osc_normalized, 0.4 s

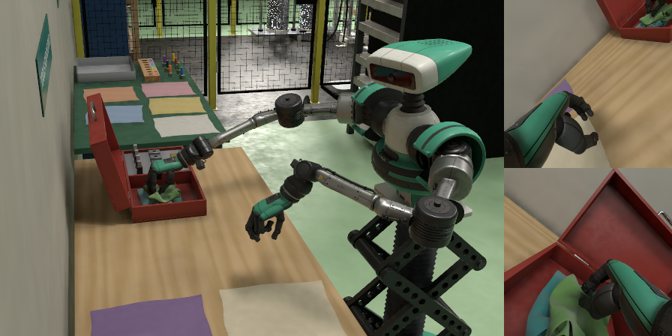R 778 -348 47, 39 -1 -92, 92 -1 39, 2, tips 15 30 124, 24 47 125, 7 47 126, -10 43 56, -22 42 51. L 540 149 130, -1 -1 -100, -98 20 0, 31, tips 15 -24 124, 24 -70 125, 6 -70 125, -10 -41 66, -21 -39 60. Base. Camera 977 1469 951, -26 -87 -41, -96 28 2

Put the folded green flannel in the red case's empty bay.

[0.001, 0.002, -0.004, 0.000, 0.000, 0.000, 1.00, 0.000, 0.000, 0.000, 0.000, 0.000, 0.000, 0.000, 0.000, 0.000, 0.000, 0.000, 0.000, 0.000, 0.000, 0.000, 0.000, 0.000, 0.000, 0.000, 0.000, 0.000, 0.36, 0.000, 0.000, 0.000, 0.000, 0.000, 0.000, 0.000, 0.000, 0.000, 0.000, 0.000, 0.000, 0.000, 0.000, 0.000, 0.000, 0.000, 0.000]
